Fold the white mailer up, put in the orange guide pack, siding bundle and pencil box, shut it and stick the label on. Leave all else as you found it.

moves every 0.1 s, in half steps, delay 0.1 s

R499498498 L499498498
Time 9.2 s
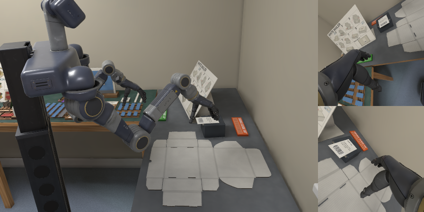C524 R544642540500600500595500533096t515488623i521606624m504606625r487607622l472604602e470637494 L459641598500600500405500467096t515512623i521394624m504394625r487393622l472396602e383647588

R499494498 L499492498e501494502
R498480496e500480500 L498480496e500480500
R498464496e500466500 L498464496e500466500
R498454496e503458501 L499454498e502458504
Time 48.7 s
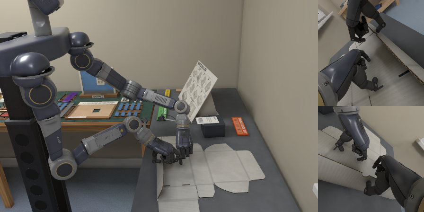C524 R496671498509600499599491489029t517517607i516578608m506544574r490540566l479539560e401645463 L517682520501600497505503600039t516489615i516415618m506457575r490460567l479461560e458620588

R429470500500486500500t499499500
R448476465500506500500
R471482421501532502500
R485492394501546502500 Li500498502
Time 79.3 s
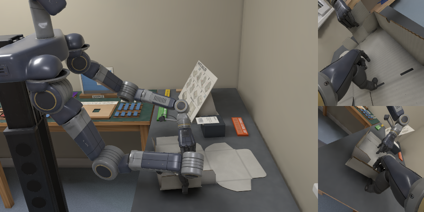C524 R515671459499600509497491600013t517526605i518564604m506544571r490541563l479540557e451636451 L520682522501600499494501600040t515490616i515414618m506457574r490460566l479461560e455620582

R506508488484502499500t501507499i501492499m500500497r499500497
R505506487486502498500t501509498i501492499m500500497r500500497l500500498 Lt499492502
R507504486486502498500t502510498i501492499m500500497r500500497l500500498 Li499499502
R507504486488504499500t502509497i501493499m500500497r500500497l500500498
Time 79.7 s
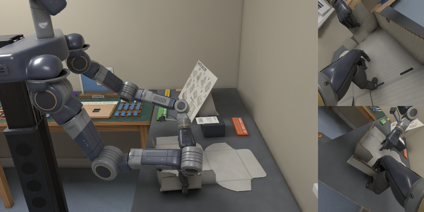C524 R515673458500600500496500600003t517533604i519557603m506544567r490543563l479540555e450636451 L520682522501600498494502600040t515490616i515414618m506457574r490460566l479461560e455620582

R506502488493504499500t502508497i501494499m500500497r500500497l500500498
Rt501507498m500500497r500500497l500501498 Li499501502
Rt500499503i498507505m500499504r500498503l501497504 Lt500494502i499501501
Rt500500502i499504504m500498509r500496505l500498507
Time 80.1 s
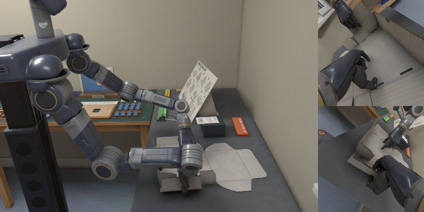C524 R515673456500600495495505600000t518536605i519553605m506545567r490544562l479540554e450636451 L520682521501600498494502600039t515489616i515413619m506457574r490460566l479461560e455620582

Rt501505499i500498501m500499505r500497502l500499504
Rt501510495i502491495m500500499r500500498l500501499
Rt501511494i502490494m500500497r500500497
R504504500498502501500t501511494i502490495m500500497r500500497l501500497
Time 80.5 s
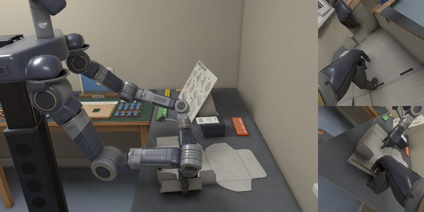C524 R515673456501600495497505600000t518537605i520554606m506544570r490542564l479539557e450636451 L520682521501600498494502600040t514490616i515414618m506457574r490460566l479461560e455620582

Rt501512494m500500497r500500497l501500498
R505502502m500500497l501500498 Li500501501
R503498512491502500500m500500497r500500497l500500498 Lt501493502
R504494522484502499500m500500497r500500497l500500498
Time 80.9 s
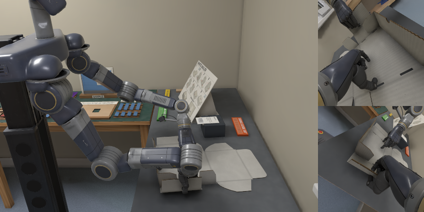C524 R515672456501600493498508600000t518536606i519552607m507544567r490543562l479539555e449636451 L520682521502600498494502600040t515490616i515414618m506457574r490460566l479461560e455620582

R503486534478500500500
R501478544473500499500m500501497r500500497l500501498e497500526
R501474548476500500500i501494496
R501472548480500500500r500501498
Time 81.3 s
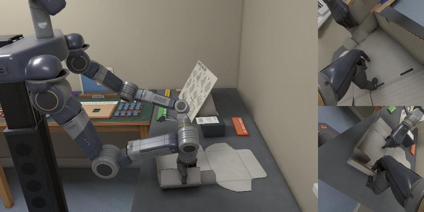C524 R515666463502597475498525597000t518535606i519551606m507545563r490544559l479540552e449636456 L520682521502600499494502600040t515490616i515414618m506457574r490460566l479461560e455620582

R501472548484500499500r500500498l500501499
R501470548488500499500
R503470547491502500500i502492494l500501499
R501468548493502499500t502513491r500500498l500501499
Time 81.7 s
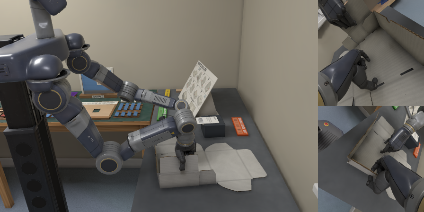C524 R514661473502594466497534594000t518536608i519552607m507545563r490544558l479541551e450635459 L520682521501600498494502600040t515491616i515414617m506457574r490460566l479461560e455620582

R500474547495502498500 Li499501502
R502480541497500499500i501495497 Li499500503
R502488528i500498499r500499499 Lt500492501
R501490517500500500500t502517488i500500501 Li499499504
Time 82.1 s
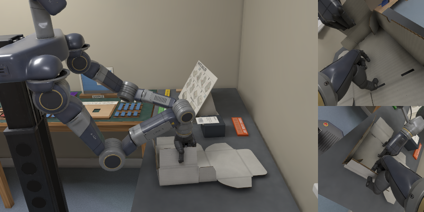C524 R514658479502593462498538593000t518532610i520547603m507545563r490545558l478542551e452634462 L520681521502600496495504600041t515492617i515416617m506457574r490460566l479461560e454620582

Rt501517489i500498499 Li499498504
hold
R505498511 Li498497504
R503492512
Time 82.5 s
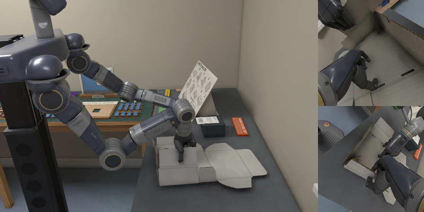C524 R514658479502592462497538592000t518532610i520546603m507545563r490544558l478542551e452634462 L520681521501600496495504600041t515492617i515416618m506457574r490460566l479461560e454620582

hold
Li499496503
hold
Li499496502
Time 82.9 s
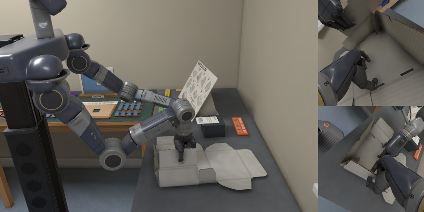C524 R514658480502592462497538592000t517533610i520547604m507545563r490544558l478542551e452634462 L520681521501600496495504600040t515491616i515415619m506457574r490460566l479461560e454620582

Lt500493501
hold
Lt500494501
Rt502516489 Le491522476
Le485534463
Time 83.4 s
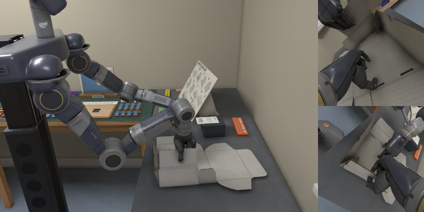C524 R514658480502592462497538592000t517533610i520547604m507545563r490544558l478542551e452634462 L520681521501600496495504600040t515490616i515414619m506457574r490460566l479461560e454621581

Le483532459
Ri501497497 Le485528459
Lt500495501e485526459
Li498497501e486526460
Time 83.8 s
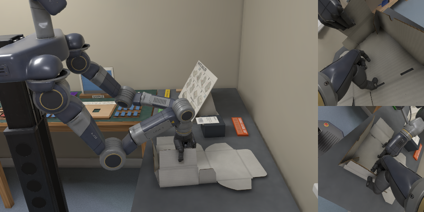C524 R514658480502592462498538592000t517533610i520548604m507545563r490544558l478542551e452634462 L520681521502600496495504600040t515490616i515414619m506457574r490460566l479461560e450627575

Le487522459
Le487520459
Le489516459
Le490514460
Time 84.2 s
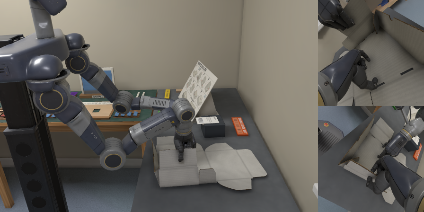C524 R514658480502592462498538592000t517533610i520548604m507545563r490544558l478542551e452634462 L520681521502600496495504600040t515490616i515414618m506457574r490460566l479461560e448630567

Lt499496501e490514460
hold
Li497498502
hold
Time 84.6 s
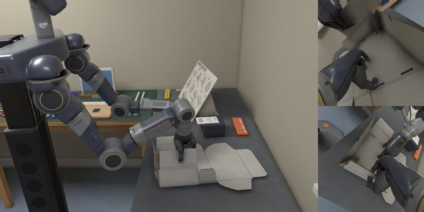C524 R514658480502592462498538592000t517533610i520548604m507545563r490544558l478542551e452634462 L520682521502600497495503600040t515490616i515414618m506457574r490460566l479461560e448632563

hold
R505496487508500498500t501512493i500498499
R503494470513502500500t500504498i500499500r500500499 L494542501t500497504i498494506
R503492459516502501500t500499500i500501500r500500501 L496534500t500497505i498493506
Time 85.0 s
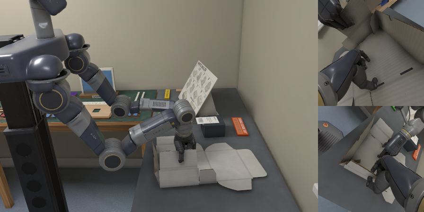C524 R514658478502594465498535594000t517534610i520549605m507545563r490544558l478542551e452634461 L520682521502600497495503600039t515490616i514414619m506457574r490460566l479461560e448632563

R503492454518500500500t500498500r500500501 L496520500t500496505i498493505
R502492448525500501500t501497500i500502500r500499500 L496500500504496503500t500497503i499492503
R501488446529502501500t501499499i500501500r500500499 L497474499504490503500t500500501
R501470469529502501500t501495499i499509501m500500502r500499501l500499501e510496451 L491440500503474501500t501503500i501496499
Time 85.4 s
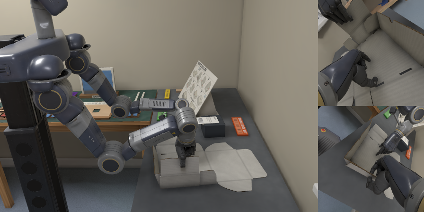C524 R515655467501599484498516599002t518530610i520550605m507545563r490544558l478542551e452635456 L520679521500600497492503600039t515487621i513408625m506457574r490460566l479461560e447633563

R497452504529500501500t499490498i497517502m500499506r500498503l500499503e512492437 L480416505502458499500t500507500i501502498
R501460544521500501500t498484500i496524502m500498507r500499503l500498506e513490463 L468424517500446500500t500507501i501504498e446528493
R514480575512500501500t496484507i496523508m500499507r500497504 L467444533500440500500t500504500i501504497
R522502589507498501500t497487509m500500505r500499503l500500502 L467462547499438498500t501496493i502512484
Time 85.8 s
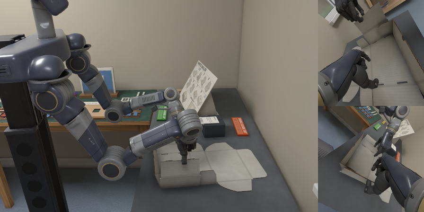C524 R516648475500600500498500600030t516514611i516575609m507543570r490542562l478539556e455633449 L515663525501600498455502589044t515494622i515412623m506457574r490460566l479461560e434639562

R523520586504498500500t498494504i500505500m500500504l501500502 L466474554499438498500t501490486i501510486
R520546570502496499500t500493505i500505505r500500502 L461478554497438499500t501489496i501506500m500500499r500500499l500500499
R516568552502496499500t499495505i500505506 L460478555497438499500t499501498i500499499m500500499r500499500l501500500
R508576531t499499504l500500502 L460480555499438498500t500499498i500501498r500499500
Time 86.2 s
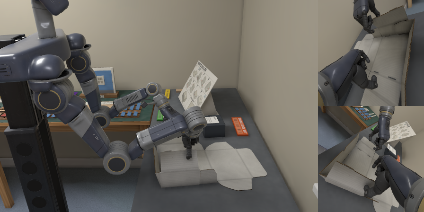C524 R521655490499600501496499600045t514504618i515584615m507543574r490541564l479539558e457632453 L508658535504600497422504563029t516483614i516422615m506456574r490460566l478461559e422643560

R503576516501498497500t499505501r500499501 L460482552500438500500t500489495i501512493m500500498r500500498l500500499
R500588504500498500500t499514501 L462492545500438500500t500502498i500499497m500500501r500501500l500501500
R500608496t498518501r500499501 L464506535500438500500t500498498i500502497m500500501
R499622489m500497500r500498500 L466518523500438500500t500505497i499494499r500500501l500500501
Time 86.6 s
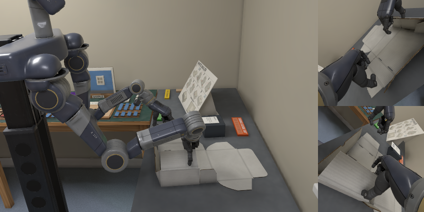C524 R522664495505600495494505600059t516492620i515586618m506547575r490542567l478539559e456632455 L496655548506600499401506513026t516482610i516425608m506457574r490460565l479461559e403644556

R511502495504500503500t497520501i500500501m499497500r500498500 L527502483501522502500
Rt495520501m499496501
R508490489513502505500t495519500m500495501r500497500 Li500499500
R499488489513500505500r501497500
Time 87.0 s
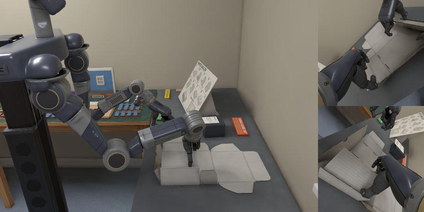C524 R524664495504599488494512599051t518500622i515586619m505547574r490541567l478539559e457631456 L499656546505600499403505523030t516484607i516422607m506456574r490460566l478461560e406645556

Rt497513499m500494501r501497500
Rt496510498m500495500
Rr500500499
Rt495509498m501496503
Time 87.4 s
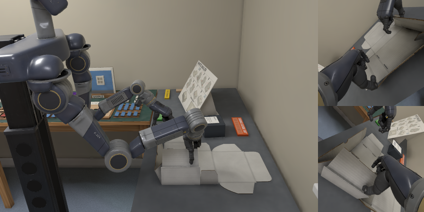C524 R524662495504600493494507600045t516505622i515586619m505544570r491538566l479539559e457631455 L499655546505600499403506523030t516484607i516422607m506456574r490460566l478461560e406645556

Rr499502500
Rt497509498m501496504
Rm501496505r500501500
L500500500
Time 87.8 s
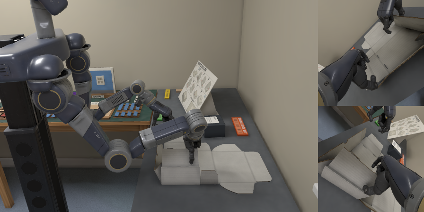C524 R524662494504600494494507600044t516505621i515586619m506543570r490540566l478539559e457631455 L500655546505600499403505523030t516484607i516422607m506456574r490460566l478461560e406645556

Rt497509499
Rm500497506
Rm500497507
Rm500497508
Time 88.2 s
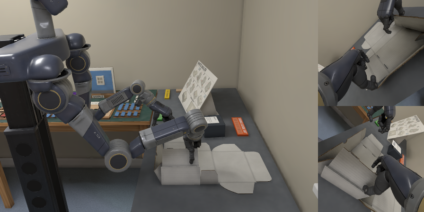C524 R524662495504600494494506600044t516505621i515586619m506543570r490540566l478539559e457631455 L500655546505600499403505523030t516484607i516422607m506456574r490460566l478461560e406645556

Rm500497508
Rm500498509 L503500496t499505507i499493510
Rm500498510 L512500492501498502500t500510514i499484518
Rt498510499m500498510 L523500489501496502500t499519515i500478514
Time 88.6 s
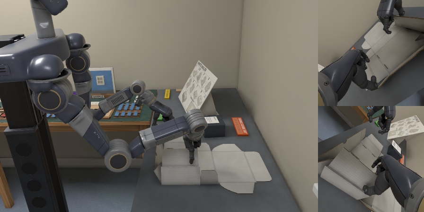C524 R524662495504600494494506600045t516505621i515586619m506543572r490540566l478539559e457631455 L501655545505600499403505522040t515489615i515413620m506456574r490460566l478461560e407645557

Rm500499511 L533500485501492502500t497522508i500484505
L538500478502490504500t502515502i501491499
L543500469502490504500t501507499i500496499
Rm500497510 L545502463501490502500t501503499
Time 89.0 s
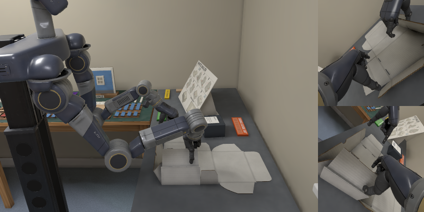C524 R524662495504600494494506600046t516504621i515586619m506545574r490540566l478539559e457631455 L509656541502600500401502516070t516510623i515395624m506456574r490460566l478461560e417644558

Rt498511499 L538508458500490500500
Rm500496509 L529510458500490500500
L521508461500492500500
Rm500495509 L516508468500494500500
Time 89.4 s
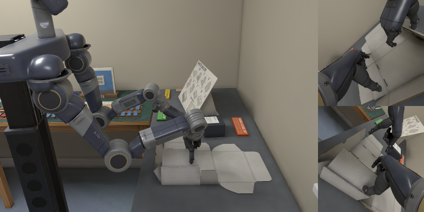C524 R524662495504600494494506600047t516504622i515586619m506546575r490540566l478539559e457631455 L516657532501600500400501509072t515512623i515394624m506456574r490460566l478461560e424642557

Rt498512499 L511506477500494500500
Rm500495508 L506512484
Rm500495508 L503528492
Rm500495508 L499550498
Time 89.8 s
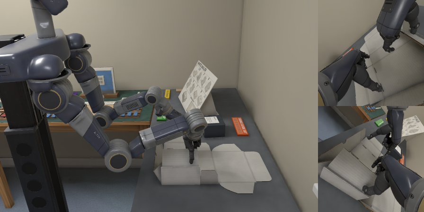C524 R524662495504600494494506600046t516504622i515586619m506544574r490540566l478539559e457631455 L518661529501600500400501506072t515512623i515394624m506456574r490460566l478461560e425642557

Rm500495508 L500568500
Rt498513499 L500574500
L499568498
L497556499
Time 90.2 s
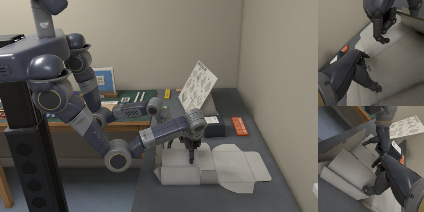C524 R524662495504600494494506600046t516504622i515586619m506543573r490540566l478539559e457631455 L518676529501600500400501506072t515512623i515394624m506456574r490460566l478461560e420643557

L497538499
Rm500497509 L500526500
L500520500
Rm500497510 L497524499t500498501
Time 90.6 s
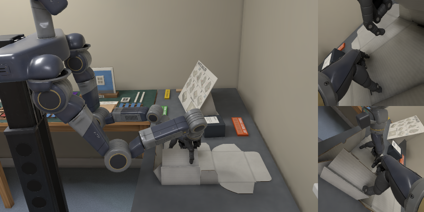C524 R524662495504600494494506600046t516504622i515586619m506543573r490540566l478539559e457631455 L518681529502600500400502506074t515515622i515395624m506456574r490460566l478461560e419644557

Rt498514499 Lt500497501
L494522501t501495502
Rm500498510 Lt501494502i501499500
hold
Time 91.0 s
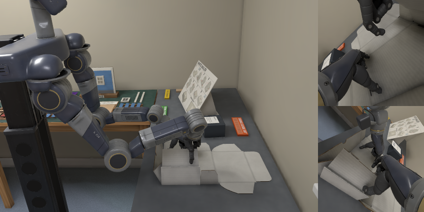C524 R524662495504600494494506600046t515504622i515586619m506543574r490540566l478539559e457631455 L519681529501600500400501506075t514516622i515395624m506456574r490460566l478461560e419643557

R498514490505502502500t499513502i500502503 Lt501493502
R499504485506510504500i500502502
R503494479506516508500t499515502 Lt501492503
R507484472508518507500t501517501m500497507
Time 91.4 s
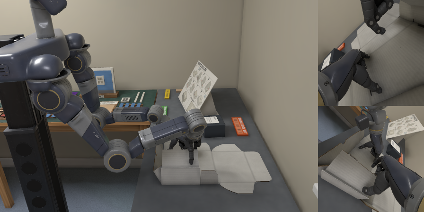C524 R524660493501600495500505600050t514501623i515588621m506543579r490540566l478539559e457631455 L519681529501600500400501506075t515515622i515394624m506456574r490460566l478461560e419644557

R509476467507518506500t502517501m500497506 Lt501491503i501500500
R504470463507512506500t504514501 Lt502490503
R500464458508504503500t502511500m500498501 Li502499500
R498460454507502501500t500506500m500499498 Lt502489503
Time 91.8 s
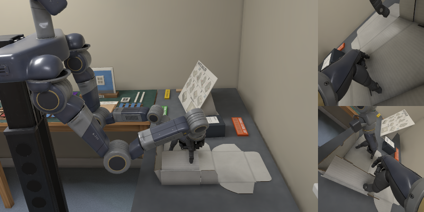C524 R525654486498600499508501600035t517515625i515588621m506540584r490540566l478539559e458631452 L519681529501600500400501506074t514515622i515395624m506456574r490460566l478461560e419644557

R498460454506502499500t499495500m500500494
R499460452504500500500t499489500m500502494 Lt502488503
R498462454504500500500t499489500m500502495
R498466463504500500500t499494498m500502497 Lt502490503
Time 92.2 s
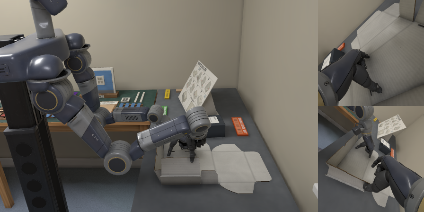C524 R525645476499600503509497600043t515506625i515588621m506542577r490540566l478539559e460630449 L518681529501600500400501506074t515515622i515394624m506456574r490460566l478461560e419644557

R499478474t499499496m500502497
R498490487m500501498 Lt502492502
Rt498501498 Lt502493502
hold
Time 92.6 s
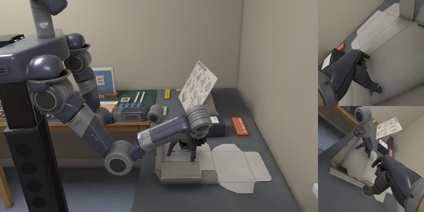C524 R524642472499600504509496600045t514506621i515588621m506544574r490540566l478539559e461629448 L519681529501600500400501506075t515515622i515394624m506456574r490460566l478461560e419644557

R501500502 Lt501493501
Rt499500500
Rt501500500
R499500503t502500499 Lt502493502
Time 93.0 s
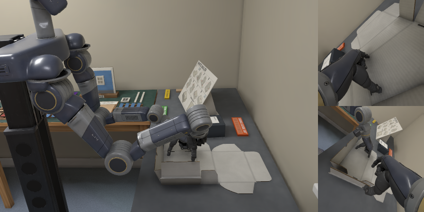C524 R524642472499600504509496600044t513506621i515588621m506543574r490540566l478539559e461629448 L518681529501600500400501506075t515515622i515394623m506456574r490460566l478461560e419644557

R497498504
Rt501500500
hold
hold
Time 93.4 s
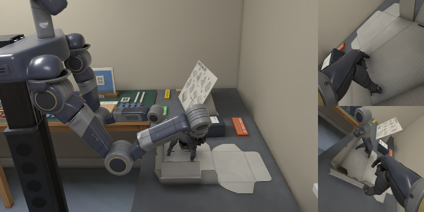C524 R524642472499600504509496600044t515506621i515588621m506543574r490540566l478539559e461629448 L518681529501600500400501506075t515515622i515394624m506456574r490460566l478461560e419644557

hold
hold
hold
Li501500500
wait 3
Li501501501
hold
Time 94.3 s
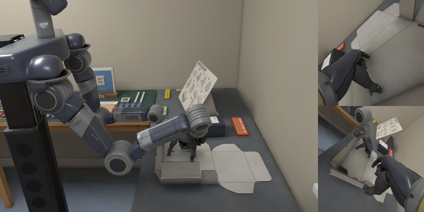C524 R524642472499600504509496600044t515506621i515588621m506543574r490540566l478539559e461629448 L518681529501600500400501506075t515515622i515394623m506456574r490460566l478461560e419643557

hold
Lt501493501
hold
hold
hold
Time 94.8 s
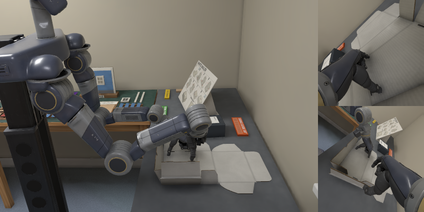C524 R524642472499600504509496600044t515506621i515588621m506543574r490540566l478539559e461629448 L518681529501600500400501506075t515515621i515394624m506456574r490460566l478461560e419644557

Lt501492502
Lt501493502
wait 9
Li501499500
hold
hold
hold
hold
hold
hold
Li502501500
hold
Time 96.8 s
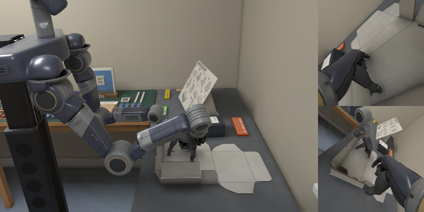C524 R524642472499600504509496600044t515506621i515588621m506543574r490540566l478539559e461629448 L518681529501600500400501506075t515515622i515394623m506456574r490460566l478461560e419643557

hold
Li501501501
hold
Li501502501
